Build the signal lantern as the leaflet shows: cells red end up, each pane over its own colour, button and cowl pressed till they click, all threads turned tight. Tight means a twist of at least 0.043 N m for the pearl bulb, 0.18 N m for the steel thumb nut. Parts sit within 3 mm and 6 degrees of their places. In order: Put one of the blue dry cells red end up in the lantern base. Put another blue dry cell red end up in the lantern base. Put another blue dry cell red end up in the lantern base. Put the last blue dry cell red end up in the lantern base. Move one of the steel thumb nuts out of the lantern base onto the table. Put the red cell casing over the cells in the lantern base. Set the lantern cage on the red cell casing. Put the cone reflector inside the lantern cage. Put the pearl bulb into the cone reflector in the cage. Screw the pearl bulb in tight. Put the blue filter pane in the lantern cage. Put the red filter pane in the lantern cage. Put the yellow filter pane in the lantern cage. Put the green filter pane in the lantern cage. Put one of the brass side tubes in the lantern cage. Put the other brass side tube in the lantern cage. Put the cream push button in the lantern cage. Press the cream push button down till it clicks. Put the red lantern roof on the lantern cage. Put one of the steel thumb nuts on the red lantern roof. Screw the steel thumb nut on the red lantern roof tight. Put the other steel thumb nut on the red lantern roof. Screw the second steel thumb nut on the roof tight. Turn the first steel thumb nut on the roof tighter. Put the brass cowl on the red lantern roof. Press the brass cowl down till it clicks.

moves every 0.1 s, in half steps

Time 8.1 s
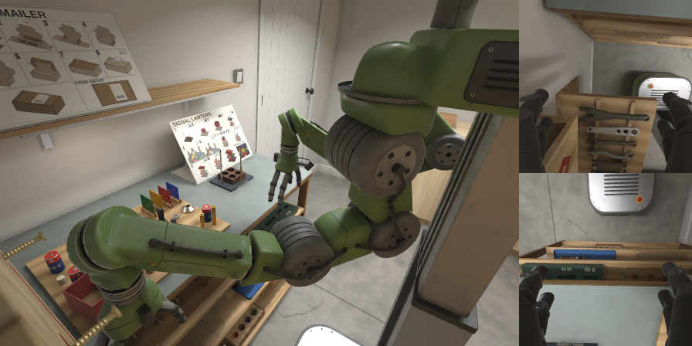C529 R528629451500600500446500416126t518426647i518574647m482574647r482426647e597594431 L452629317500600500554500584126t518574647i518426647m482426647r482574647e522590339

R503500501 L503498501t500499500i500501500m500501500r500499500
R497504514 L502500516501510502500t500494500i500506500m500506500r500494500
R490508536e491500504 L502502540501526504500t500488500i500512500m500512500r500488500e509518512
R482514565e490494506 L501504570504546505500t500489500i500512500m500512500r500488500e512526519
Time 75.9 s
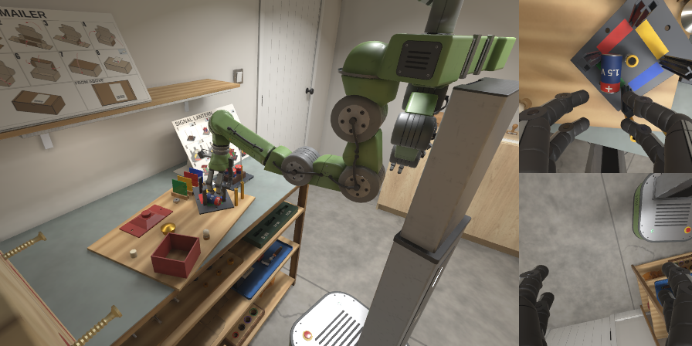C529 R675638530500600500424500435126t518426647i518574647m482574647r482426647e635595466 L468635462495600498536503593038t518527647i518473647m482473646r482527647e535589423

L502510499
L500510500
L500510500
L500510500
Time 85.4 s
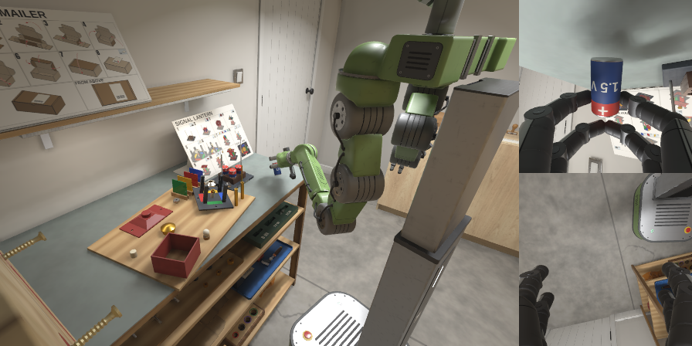C529 R675638530500600500424500435126t518426647i518574647m482574647r482426647e635595467 L525640531461551577411500455026t518521646i518479647m482494642r482506641e562626409

hold
hold
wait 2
L500498497
L499498496
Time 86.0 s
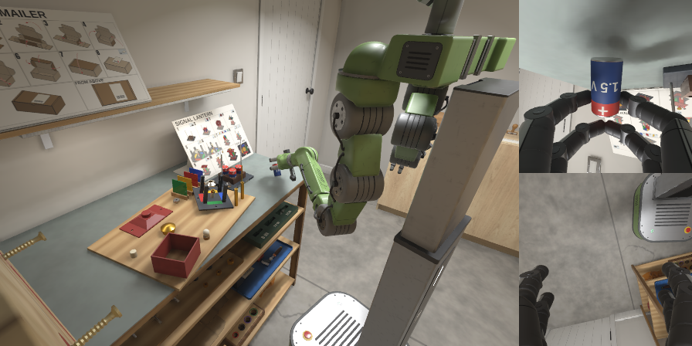C529 R675638530500600500424500435126t518426647i518574647m482574647r482426647e635595467 L525641531460550577411500454026t518521646i518479647m482494642r482506641e563626409

hold
hold
hold
L499504498t500484494i499523491m500505498r500495498e500486497
L499510498t500487495i499519493m500501499r500499499
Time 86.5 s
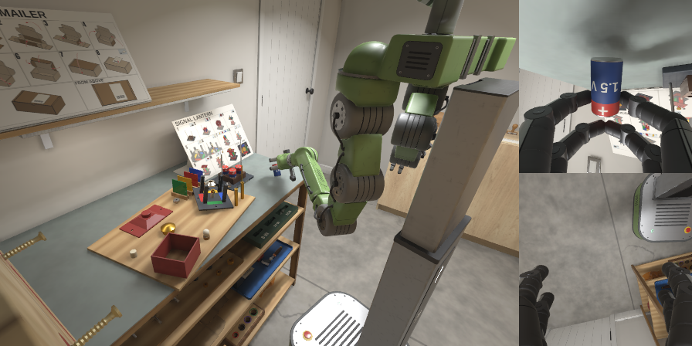C529 R675638530500600500424500435126t518426647i518574647m482574647r482426647e635595466 L524641531460550577411500454027t518521646i518479647m482494642r482506641e563626408

L502514499t500488496i499517494m500499500r500501500
L503514498t500490496i499515495m500498500r500502501
L500506497t500491497i499514496m500497501r500503502
Li499513496m500497501r500503502
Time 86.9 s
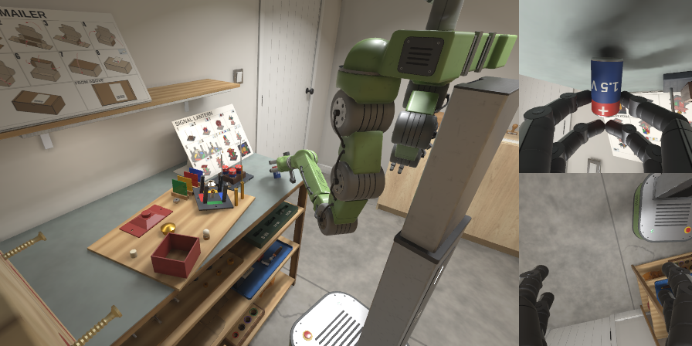C529 R675638530500600500424500435126t518426647i518574647m482574647r482426647e635594466 L524644531460550577411500454027t518522647i518478647m482492642r482508642e563625408

Lt500491498i499512497m500497502r500503502
Lt500492498i499511497m500497501r500503501
Li499511497
L502498499
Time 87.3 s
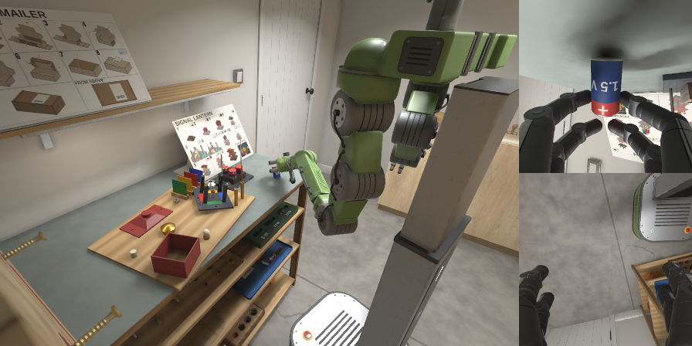C529 R675638530500600500424500435126t518426647i518574647m482574647r482426647e635594466 L524644531460550577411500454028t518522647i518478647m482488644r482511644e563625408

L502500496i499511497r500501500
L504500492i499511497m500499501
L504500489i499511497r500501500
L506500488i499511497
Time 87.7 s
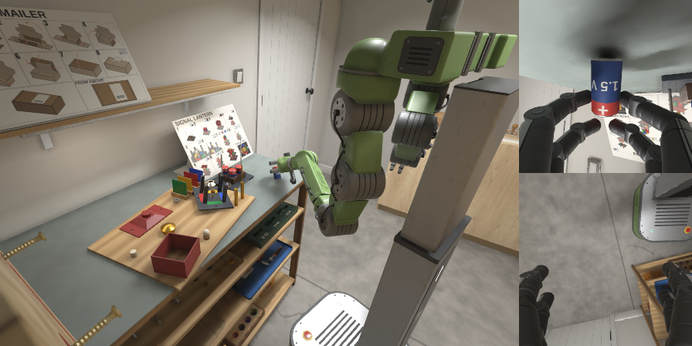C529 R675638530500600500424500435126t518426647i518574647m482574647r482426647e635594466 L525644530460550577411500454028t518522647i518478647m482487644r482512644e563625407

L506500485
L508500484
L506500485
L506500488
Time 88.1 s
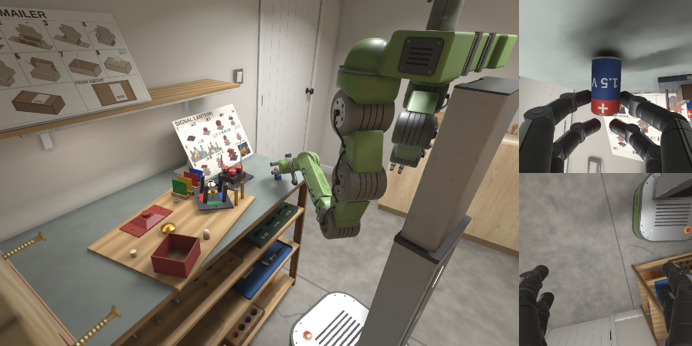C529 R675638530500600500424500435126t518426647i518574647m482574647r482426647e635594466 L526644527460550577411500454028t518522647i518478647m482487645r482513644e563625404

L506502488
L506502488
L504502489
hold
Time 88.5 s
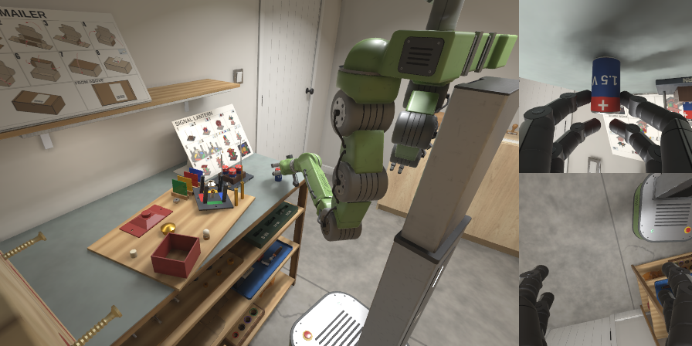C529 R675638530500600500424500435126t518426647i518574647m482574647r482426647e635594466 L527645525460550577411500454028t518522647i518478647m482487645r482513644e564625402

hold
hold
Lt500496499i500505499
Lt501500500i500501500
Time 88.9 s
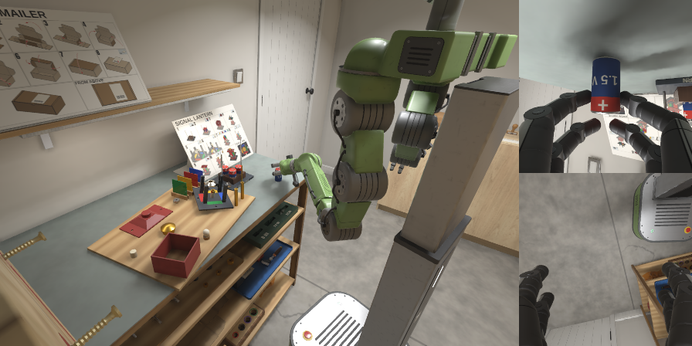C529 R675638530500600500424500435126t518426647i518574647m482574647r482426647e635594466 L527645525460550577411500454029t518522647i518477647m482487645r482513644e564625402

Lt500501500i500499500m500499500r500501500
Lt500502500i500499500m500498500r500502500
Lt500502500i500498500m500497500r500503500
L502500499t500503500i500497500m500496500r500504500
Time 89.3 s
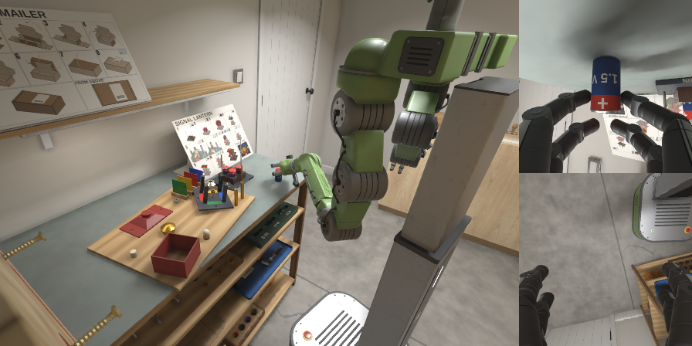C529 R675638530500600500424500435126t518426647i518574647m482574647r482426647e635594466 L527645525460550577411500454033t518524647i518476647m482485645r482515644e564625402

Lt500506499i500493499m500488501r500511501
Lt500504500i500496500m500488502r500512502
L499498498t500503500i500497500m500490502r500510502
Lm500494501r500506502
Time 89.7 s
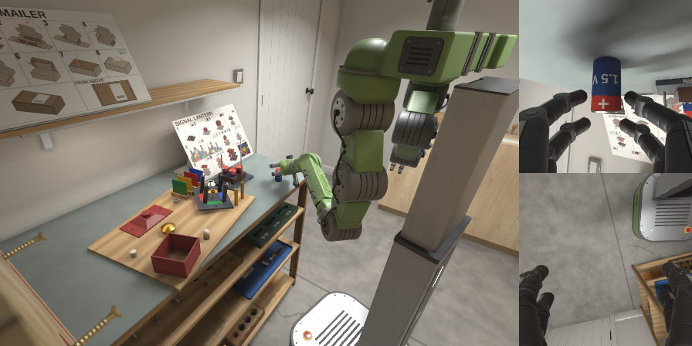C529 R675638530500600500424500435126t518426647i518574647m482574647r482426647e635594466 L527645525460550577411500454043t518529647i518471647m482473646r482526646e564625402

L499490498r500503501
L502476499r500502500
L500466500496500498500
L499466498488500494500r500501500
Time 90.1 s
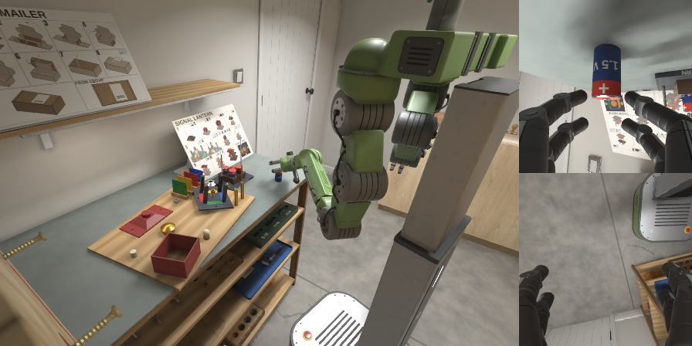C529 R675638530500600500424500435126t518426647i518574647m482574647r482426647e635594466 L527640525461552576411500454043t518529647i518471647m482471647r482528646e564624403

L499470498475500487500
L499482498459502479500
L497490500446504473500
L498492501438504469500
